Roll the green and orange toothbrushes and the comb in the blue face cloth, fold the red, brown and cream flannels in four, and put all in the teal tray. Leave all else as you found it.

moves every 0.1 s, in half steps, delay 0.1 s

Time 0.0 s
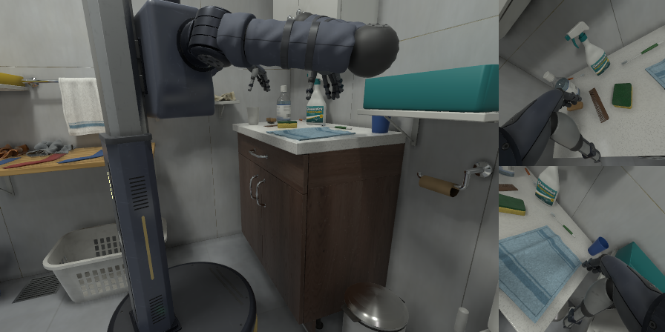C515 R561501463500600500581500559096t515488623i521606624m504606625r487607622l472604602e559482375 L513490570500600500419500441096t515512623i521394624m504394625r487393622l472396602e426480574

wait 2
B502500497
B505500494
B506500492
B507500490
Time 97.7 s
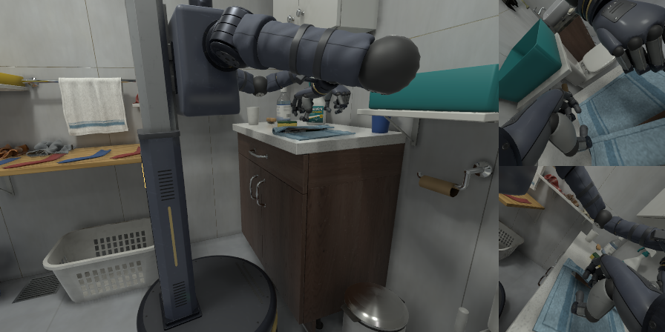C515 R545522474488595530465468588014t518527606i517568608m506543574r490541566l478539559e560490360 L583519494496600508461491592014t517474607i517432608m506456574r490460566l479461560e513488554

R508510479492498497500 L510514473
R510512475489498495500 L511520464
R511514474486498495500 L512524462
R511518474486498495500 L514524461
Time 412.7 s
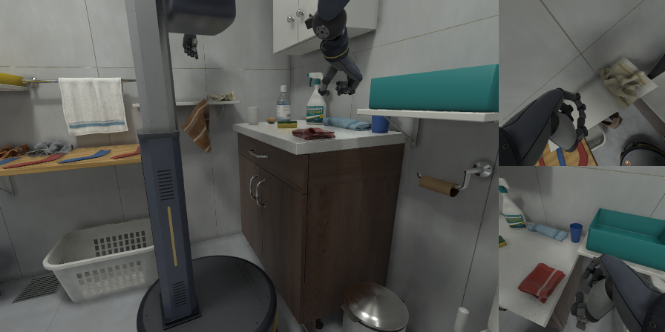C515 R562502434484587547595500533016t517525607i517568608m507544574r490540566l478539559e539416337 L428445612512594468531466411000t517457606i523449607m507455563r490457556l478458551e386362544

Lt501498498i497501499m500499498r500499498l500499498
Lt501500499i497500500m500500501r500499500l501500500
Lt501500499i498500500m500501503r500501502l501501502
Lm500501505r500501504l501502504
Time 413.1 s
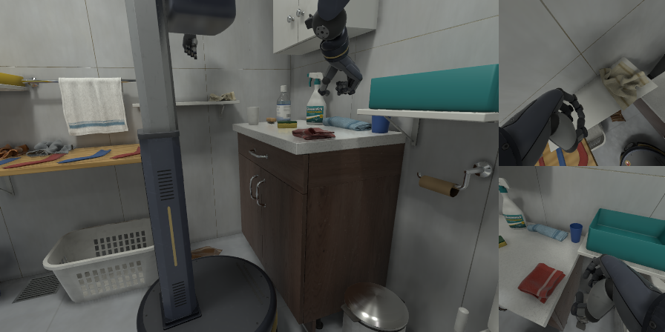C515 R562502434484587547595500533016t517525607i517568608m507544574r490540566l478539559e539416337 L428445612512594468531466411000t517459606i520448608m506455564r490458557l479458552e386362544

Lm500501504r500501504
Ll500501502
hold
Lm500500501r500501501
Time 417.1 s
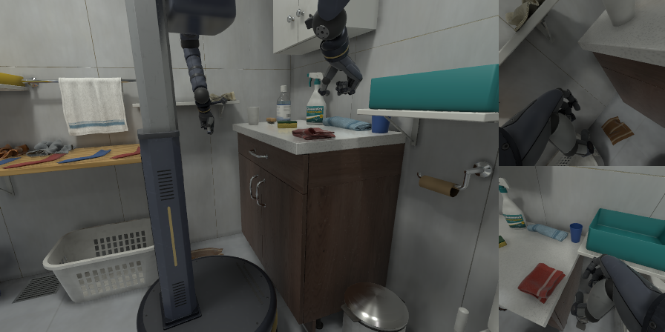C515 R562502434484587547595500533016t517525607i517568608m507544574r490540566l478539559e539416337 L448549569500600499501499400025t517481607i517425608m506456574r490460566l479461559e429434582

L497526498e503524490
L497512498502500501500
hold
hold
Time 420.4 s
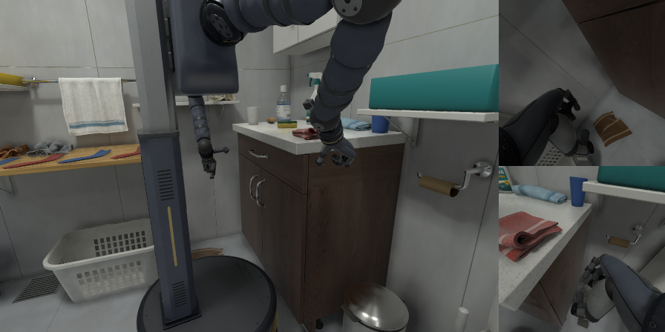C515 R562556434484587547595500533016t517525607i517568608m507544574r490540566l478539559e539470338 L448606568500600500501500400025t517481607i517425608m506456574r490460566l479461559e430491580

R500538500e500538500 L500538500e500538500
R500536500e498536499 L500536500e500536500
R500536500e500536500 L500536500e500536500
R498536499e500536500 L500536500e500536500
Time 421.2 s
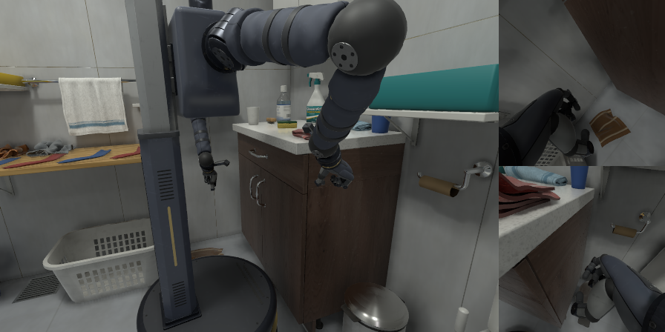C515 R562574434484587547595500533016t517525607i517568608m507544574r490540566l478539559e539486338 L448624568500600500501500400025t517481607i517425608m506456574r490460566l479461559e430508580

R500538500e500538500 L500538500e500538500
R500538500e500538500 L500538500e500538500
R500538500e500538500 L500538500e500538500
R500538500e500538500 L500538500e500538500
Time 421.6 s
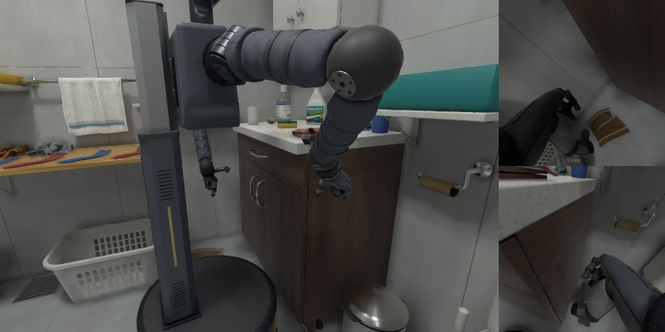C515 R562581434484587547595500533016t517525607i517568608m507544574r490540566l478539559e539494338 L448631568500600500501500400025t517481607i517425608m506456574r490460566l479461559e430516580

R500536500e498538499 L500536500e500536500
R500534500e498536499 L500534500e499534502
R500538500e500538500 L500538500e500538500
R500538500e500538500 L500538500e500538500
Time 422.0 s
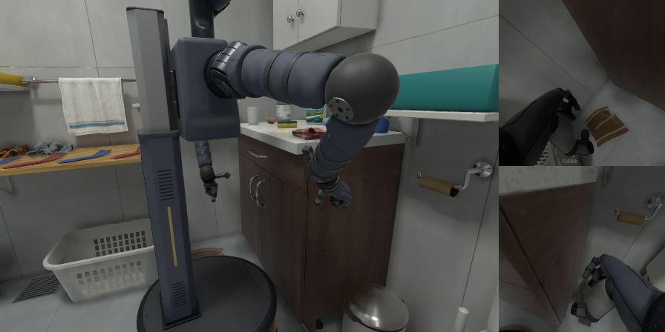C515 R562590434484587547595500533016t517525607i517568608m507544574r490540566l478539559e539503338 L448640568500600500501500400025t517481607i517425608m506456574r490460566l479461559e430524580

R500536500e500536500 L500536500e500536500
R498536499e500536500 L500536500e500536500
R500536500e500536500 L500536500e500536500
R500532500e500534500 L500532500e499534502
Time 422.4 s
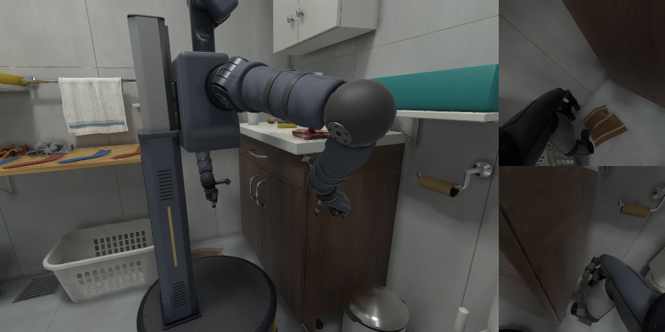C515 R562597434484587547595500533016t517525607i517568608m507544574r490540566l478539559e539511338 L448647568500600500501500400025t517481607i517425608m506456574r490460566l479461559e430532580

R500526500e498532496 L500526500e496528505
R500520500e498524496 L500520500e498522503
R500514500e498514499 L500514500e499514502
hold
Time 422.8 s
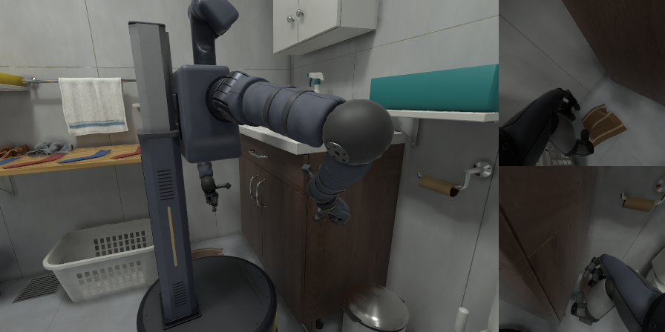C515 R562602434484587547595500533016t517525607i517568608m507544574r490540566l478539559e539516337 L448652568500600500501500400025t517481607i517425608m506456574r490460566l479461559e429537580

hold
hold
R500504500 L498504499
R500510500e500510500 L500510500e500510500
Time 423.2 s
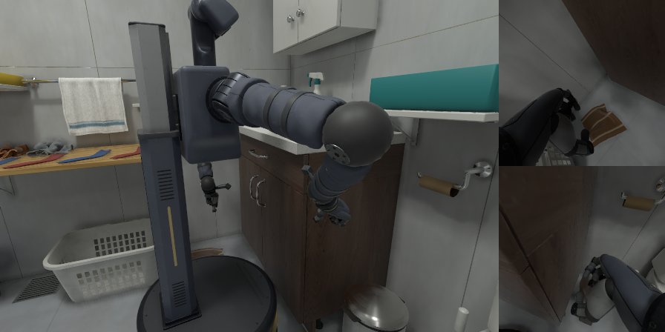C515 R562603434484587547595500533016t517525607i517568608m507544574r490540566l478539559e539516337 L448652568500600500501500400025t517481607i517425608m506456574r490460566l479461559e430538580

R500518500e500520500 L500518500e500520500
R500528500e500528500 L500526500e500528500
R500534500e500534500 L500534500e500534500
R500542500e502540501 L500544500e501542498
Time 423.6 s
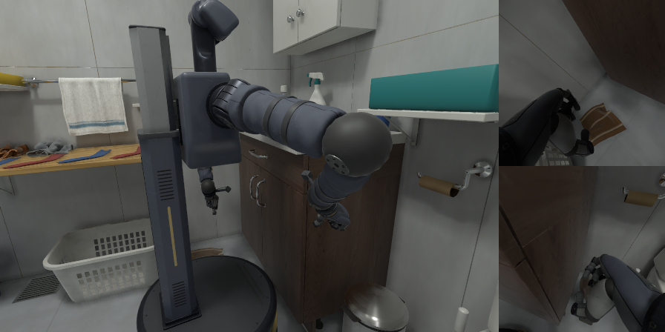C515 R562609434484587547595500533016t517525607i517568608m507544574r490540566l478539559e539522337 L448659568500600500501500400025t517481607i517425608m506456574r490460566l479461559e430543580

R500550500e503546502 L500550500e504548498
R500550500e502548501 L500550500e504548498
R500544500e500544500 L500544500e500542500
R500542500e500542500 L500542500e498542499
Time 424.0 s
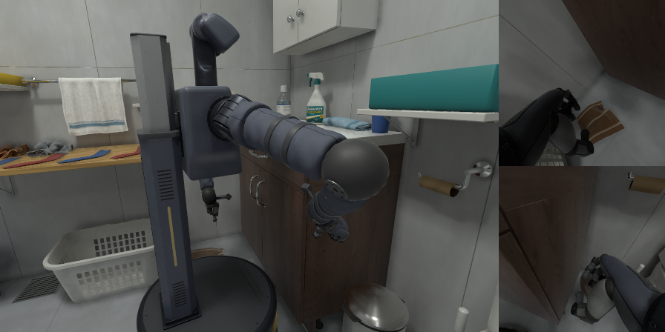C515 R562619434484587547595500533016t517525607i517568608m507544574r490540566l478539559e539532338 L448669568500600500501500400025t517481607i517425608m506456574r490460566l479461559e430554580

R500538500e500540500 L500538500e499538502
R500542500e500542500 L500542500e500542500
R500542500e500542500 L499540502e500540500
R500542500e502540501 L500542500e500540500
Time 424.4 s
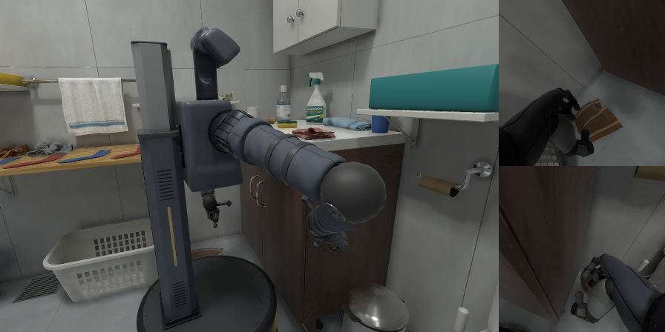C515 R562629434484587547595500533016t517525607i517568608m507544574r490540566l478539559e539541338 L448679568500600500501500400025t517481607i517425608m506456574r490460566l479461559e430563580

R500538500e500540500 L500540500e500540500
R500540500e500542500 L500542500e500542500
R500540500e500542500 L500540500e499540502
R500542500e500542500 L500540500e500542500
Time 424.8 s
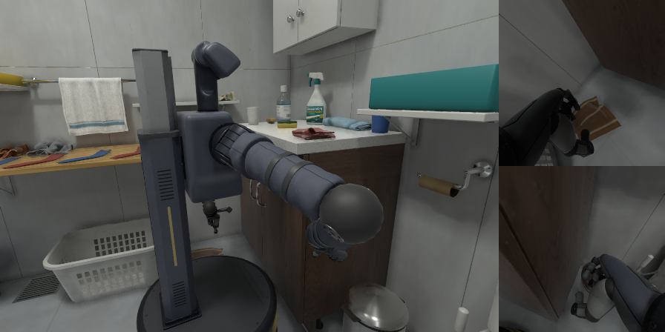C515 R562638434484587547595500533016t517525607i517568608m507544574r490540566l478539559e539550338 L448688568500600500501500400025t517481607i517425608m506456574r490460566l479461559e430572580

R498544499e500542500 L500542500e500542500
R500544500e500544500 L500544500e501544498
R502540501e500542500 L500540500e500540500
R500540500e500540500 L500540500e500540500
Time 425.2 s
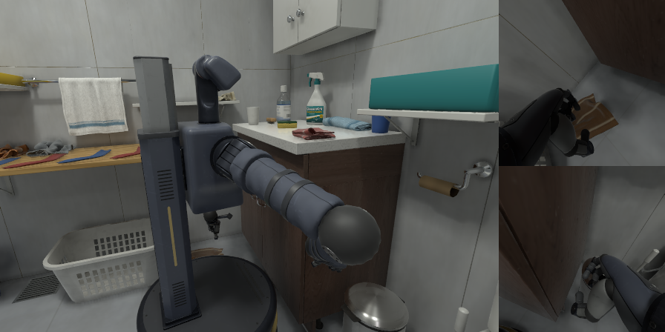C515 R562648434484587547595500533016t517525607i517568608m507544574r490540566l478539559e539560338 L448697568500600500501500400025t517481607i517425608m506456574r490460566l479461559e430581580

R498540499e500540500 L500540500e500540500
R500540500e500540500 L500540500e500540500
R500538500e500538500 L500538500e500538500
R500536500e500538500 L500536500e500536500
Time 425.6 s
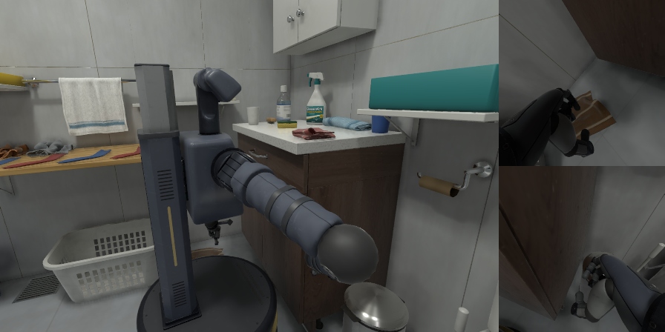C515 R562655434484587547595500533016t517525607i517568608m507544574r490540566l478539559e539568338 L448705568500600500501500400025t517481607i517425608m506456574r490460566l479461559e430590580

R500536500e500538500 L500536500e500538500
R500538500e500540500 L500538500e500540500
R500540500e500540500 L500540500e500540500
R500538500e500538500 L500540500e500538500
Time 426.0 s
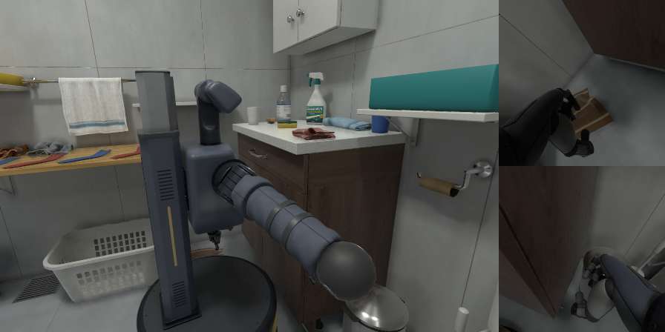C515 R562665434484587547595500533016t517525607i517568608m507544574r490540566l478539559e539577338 L448715568500600500501500400025t517481607i517425608m506456574r490460566l479461559e430599580

R500534500e498536499 L500534500e499534502
R500526500e498532496 L500526500e496528505
R500516500e498520496 L500516500e498518503
R500508500 Le499508502
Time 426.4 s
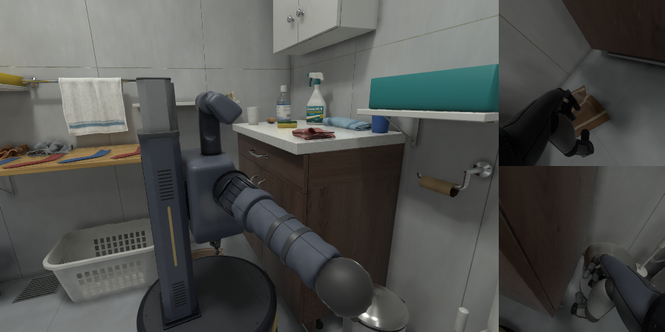C515 R562669434484587547595500533016t517525607i517568608m507544574r490540566l478539559e539584337 L448719568500600500501500400025t517481607i517425608m506456574r490460566l479461559e430605581

hold
R500502500
L500502500
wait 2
L494502501
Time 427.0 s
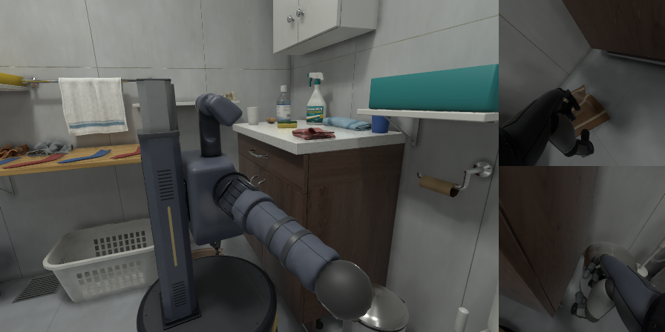C515 R562670434484587547595500533016t517525607i517568608m507544574r490540566l478539559e539584337 L448720568500600500501500400025t517481607i517425608m506456574r490460566l479461559e430605581

L487504501
L477508501503498500500
L467510501e481506492
L459512502503498500500e472508487
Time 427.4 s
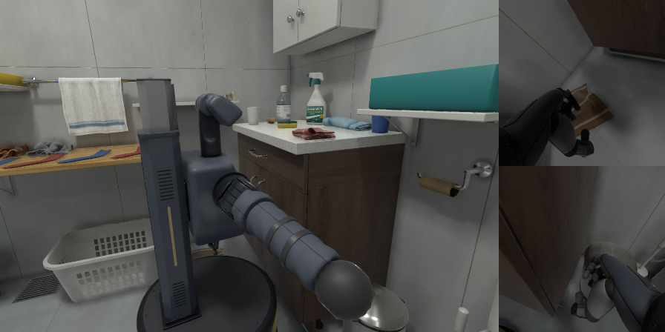C515 R562670434484587547595500533016t517525607i517568608m507544574r490540566l478539559e539584337 L443721568500600501502501400025t517481607i517425608m506456574r490460566l479461559e428606579

L450514504504496501500e475510487
L450516501e470512483
L449516503503498500500e458510480
L448514504504496501500e452508475
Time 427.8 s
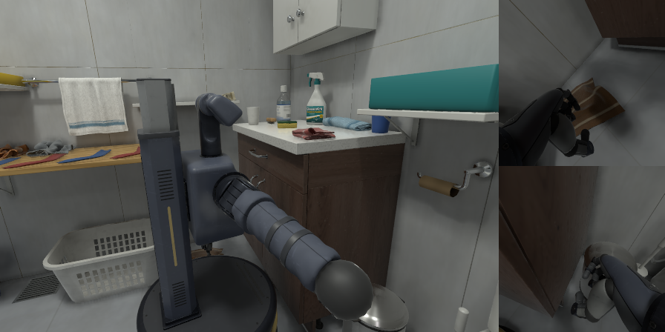C515 R562670434484587547595500533016t517525607i517568608m507544574r490540566l478539559e539584337 L432724569500600503504503400025t517481607i517425608m506456574r490460566l479461559e420608576

L449514503504496501500e453508473
L450518504506498499500e455510470
L452522505504498498500e456512468
L454526506503498500500e460514466
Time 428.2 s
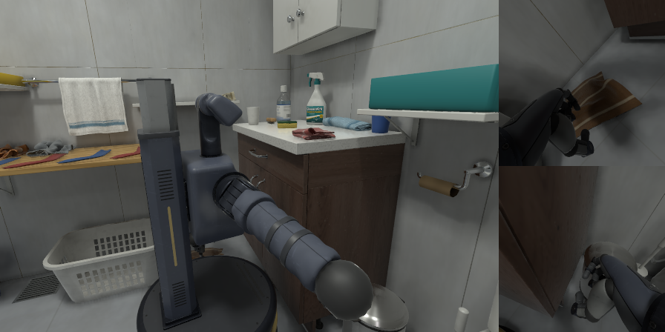C515 R562670434484587547595500533016t517525607i517568608m507544574r490540566l478539559e539584337 L420729570500600507507507400025t517481607i517425608m506456574r490460566l479461560e410610569

L456528510504498501500e464518464
L460532511e468520462
L460534511503498500500e470522459
L463530510e473520459
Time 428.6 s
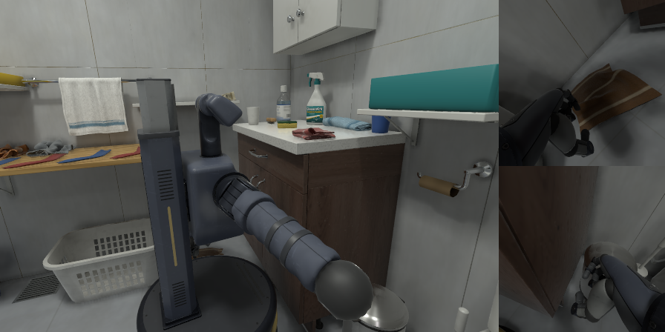C515 R562670434484587547595500533016t517525607i517568608m507544574r490540566l478539559e539584337 L412735573500600509508509401025t517481607i517425608m506456574r490460566l479461559e403614561

L467526508502498501500e478518462
L476520505e484516471
L485512504502500501500e490512480
L493504503
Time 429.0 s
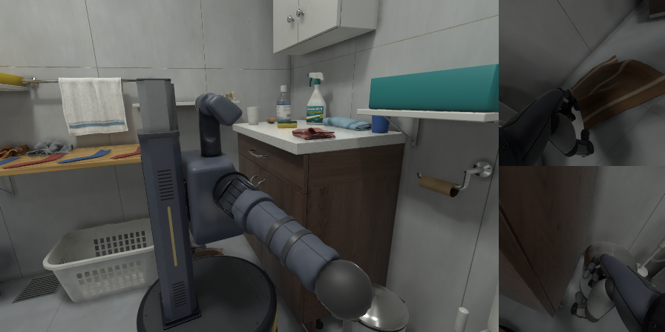C515 R562670434484587547595500533016t517525607i517568608m507544574r490540566l478539559e539584337 L407740574499600510508510401025t517481607i517425608m506456574r490460566l479461559e399618555

hold
L500500500
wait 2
L499502502500498500500
L498506503500496500500
L498514506498494499500e495508486
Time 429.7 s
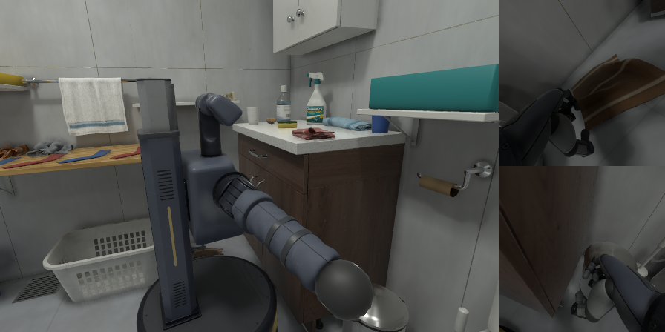C515 R562670434484587547595500533016t517525607i517568608m507544574r490540566l478539559e539584337 L406741574499599510510510401025t517481607i517425608m506456574r490460566l479461560e399618554

L496520509494490498500e496512482
L493526510493488500500e500516480
L495530511494490501500e502522477
L494530508496492499500e503524475
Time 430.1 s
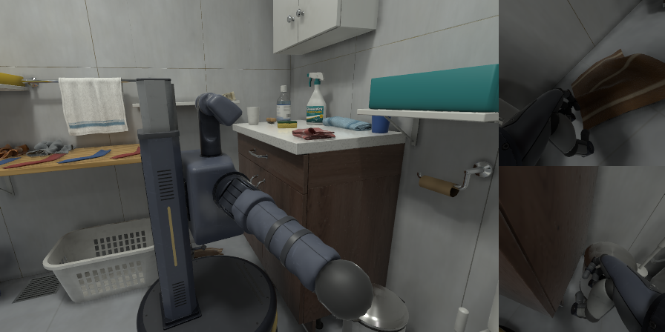C515 R562670434484587547595500533016t517525607i517568608m507544574r490540566l478539559e539584337 L405745576499600506517506402025t517481607i517425608m506456574r490460566l479461559e399622549

L495526506e505524476
L498518503e505520479
L500512500e502512484
Le501506491
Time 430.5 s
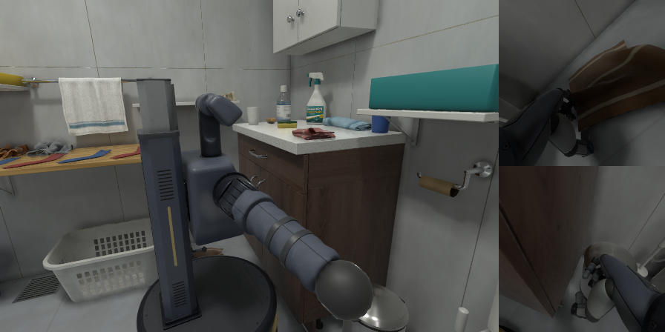C515 R562670434484587547595500533016t517525607i517568608m507544574r490540566l478539559e539584337 L405751577500600504519504402025t517481607i517425608m506456574r490460566l479461559e400626545

L500502500
hold
hold
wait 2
L500504500e497504490
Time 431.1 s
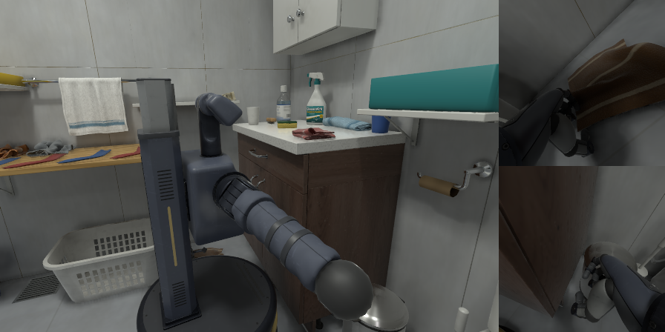C515 R562670434484587547595500533016t517525607i517568608m507544574r490540566l478539559e539584337 L405751577499600505519505402025t517481607i517425608m506456574r490460566l479461559e400626544

L500508500e498508486
L500510500e501510486
L500508503e502508487
L500504500e499506487
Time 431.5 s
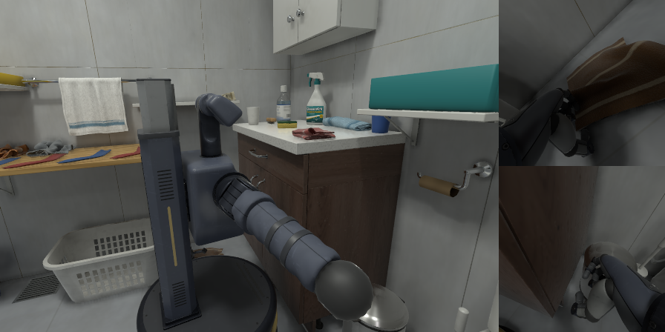C515 R562670434484587547595500533016t517525607i517568608m507544574r490540566l478539559e539584337 L405753577499600505519505402025t517481607i517425608m506456574r490460566l479461560e400628541

Le499504492
L498502499499500502500
hold
L500500500
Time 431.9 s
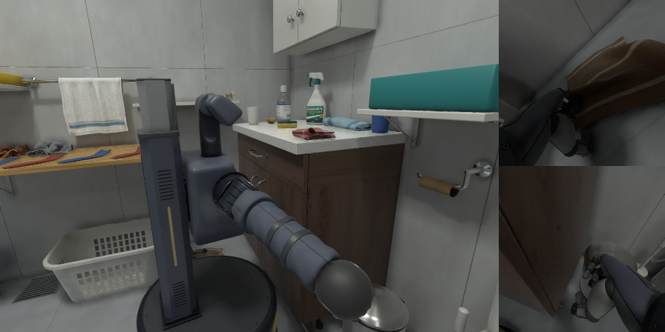C515 R562670434484587547595500533016t517525607i517568608m507544574r490540566l478539559e539584337 L405753577499600504519504402025t517481607i517426608m506456574r490460566l479461560e400629540

hold
L500502500i499500500
hold
L500502500
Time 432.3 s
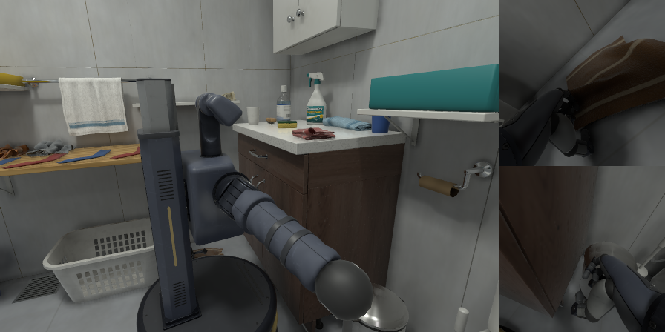C515 R562670434484587547595500533016t517525607i517568608m507544574r490540566l478539559e539584337 L405753577499600504519504402025t517481607i516426607m506456574r490460566l479461559e400629540

L500504500
L500506500
hold
hold
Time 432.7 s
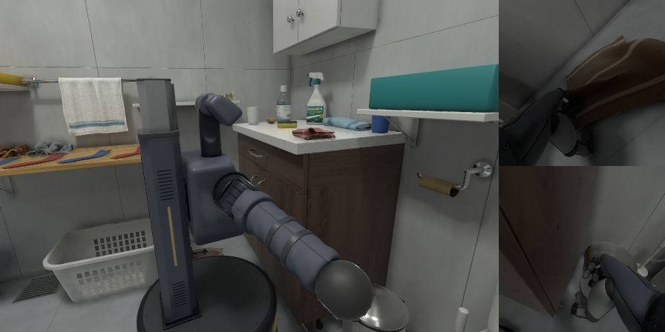C515 R562670434484587547595500533016t517525607i517568608m507544574r490540566l478539559e539584337 L405754578499600504519505402024t517481606i516426607m506456574r490460566l479461560e400629540

Lt500499500i499499501
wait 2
Li500500501
L499504502t499497500i500503500m500500499r500499499l500500499
L500504503t500494499i501506499m500500497r500500497l501500497
L499504504t500491498i501508498
Lm500500497r500500497l501499497
L500502503t501493498i501507499m500500497r500500497l501500497
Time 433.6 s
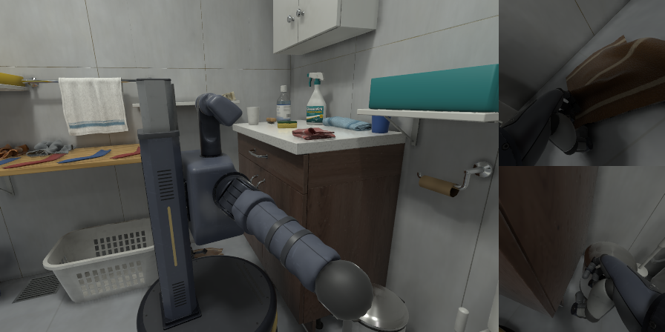C515 R562670434484587547595500533016t517525607i517568608m507544574r490540566l478539559e539584337 L404754578499600504519505402013t517473605i518433605m506456571r490460563l479461556e401630540

L500502503t501495499m500500497r500500497l500500498
L499502504t501495499i501505499m500500497r500500497l500500498
L500502503t501496500i501505500m500500497r500500497l500500498
L499504504t501496500i501505500m500500497l500499498
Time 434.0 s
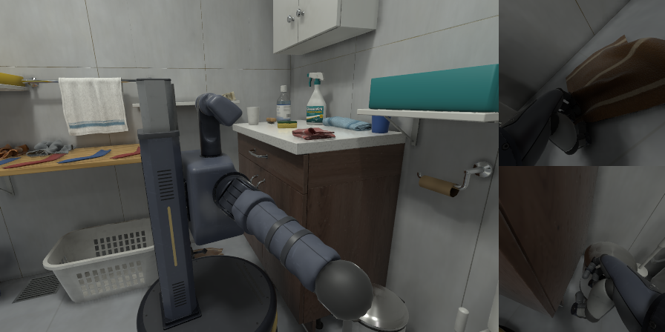C515 R562670434484587547595500533016t517525607i517568608m507544574r490540566l478539559e539584337 L404754579499600504519504402003t518466604i519439604m507456567r491460559l479461553e401630540

L499504504t500495499i500505500m500500497r499499498
L500502503t500495499i500505500m500500497l500499499
L500502503t500495499i500505500m500499498l500499499
L500504503i501505500r500499499
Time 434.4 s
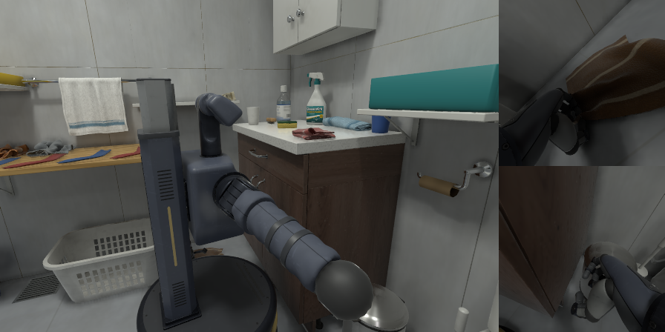C515 R562670434484587547595500533016t517525607i517568608m507544574r490540566l478539559e539584337 L404754580499600504519504402000t518463604i519443604m507456563r490459557l479460552e401630541

L500504503t501495498i501505499m500499499l500499499
Lt501494498i501505500r500498499l500499499
hold
Lt501493497i500505499
L503504500i500505499
hold
Li501505499
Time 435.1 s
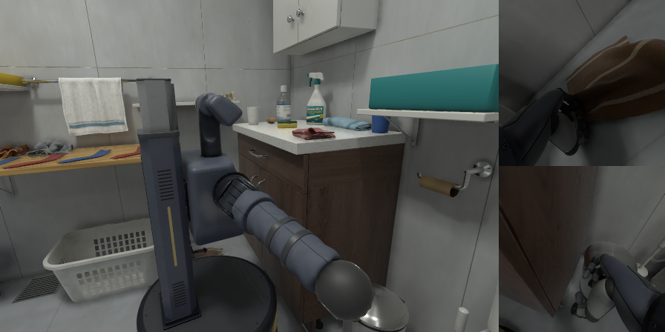C515 R562670434484587547595500533016t517525607i517568608m507544574r490540566l478539559e539584337 L404754581499600505519505402000t517462605i520446605m507455562r490457556l478458551e401630541

hold
Lt502492497i501506499
hold
Li501506498
L501504498
hold
L503504500
Lt501492496
L500500500
L503498500
L504492501e488494496
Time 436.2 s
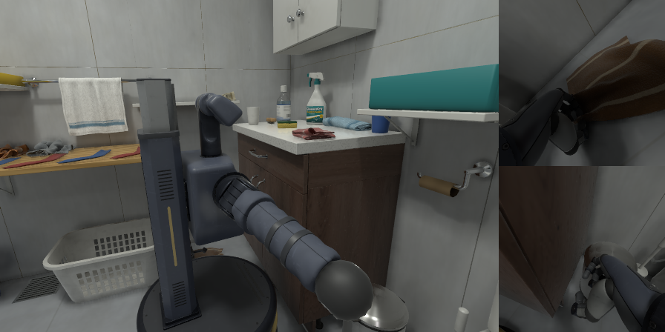C515 R562670434484587547595500533016t517525607i517568608m507544574r490540566l478539559e539584337 L404753581499600504519504402000t517462605i520446606m507455562r490457556l478458551e401629541

L503480502t501492496e476482495
L502468504e470474498
L504460508t501491496i500507498e469466505
L510460507
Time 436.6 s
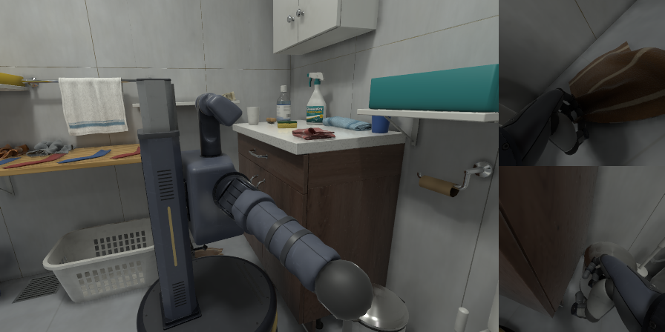C515 R562670434484587547595500533016t517525607i517568608m507544574r490540566l478539559e539584337 L405746582499600504519504402000t517462606i519446606m507455562r490457556l478458551e395624541

L515460506498502499500i501507497
L517460507497502498500i502508496
L517462507t502490494
L520464507498502499500
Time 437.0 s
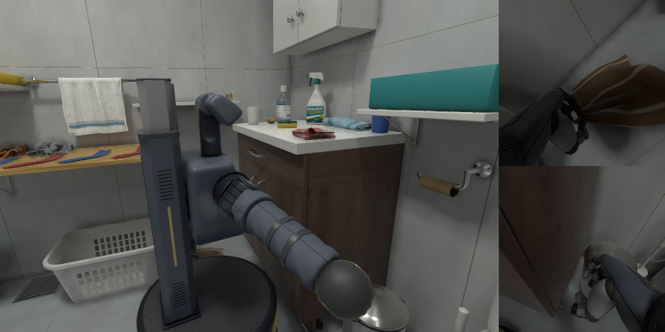C515 R562670434484587547595500533016t517525607i517568608m507544574r490540566l478539559e539584337 L408738583500600503518503402000t518462606i521446607m507455562r490457556l478458551e391616546

L520462507497502500500
L520462507496500499500
L521464505e500464534
L522464504498502499500
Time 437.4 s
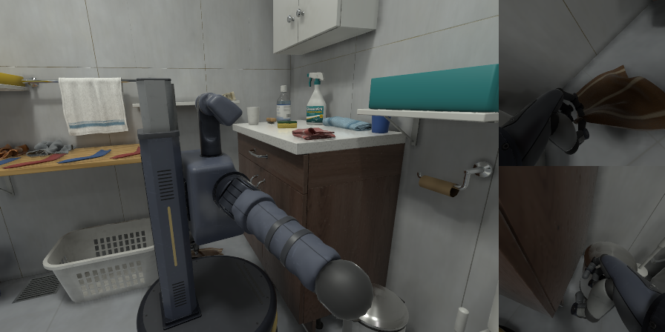C515 R562670434484587547595500533016t517525607i517568608m507544574r490540566l478539559e539584337 L413730584500600501518501402000t518462606i522446607m507455562r490457556l478458551e390608553

L525466503496504499500
L529468501
L530468499498502499500
L528468498498504499500
